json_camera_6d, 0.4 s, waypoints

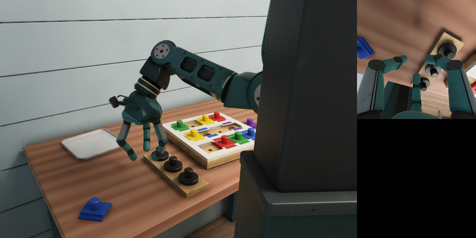R -85 85 691, 0 93 38, 87 -19 45, 44, tips 0 -30 152, 26 15 153, -26 15 152. Base. Camera 411, 0 -93 -37
{"arm": {"position": [-0.085, 0.085, 0.691], "rotation": [-0.491, -0.328, 0.807, 0.871, -0.189, 0.453], "gripper": 0.044, "thumb": [0.000, -0.030, 0.152], "index": [0.026, 0.015, 0.153], "middle": [-0.026, 0.015, 0.152]}, "base": [0.000, 0.000, 0.000]}

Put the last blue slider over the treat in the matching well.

{"arm": {"position": [-0.130, 0.114, 0.637], "rotation": [-0.827, -0.208, 0.523, 0.563, -0.309, 0.767], "gripper": 0.045, "thumb": [0.000, -0.031, 0.152], "index": [0.026, 0.015, 0.152], "middle": [-0.027, 0.015, 0.152]}, "base": [0.000, 0.000, 0.000]}
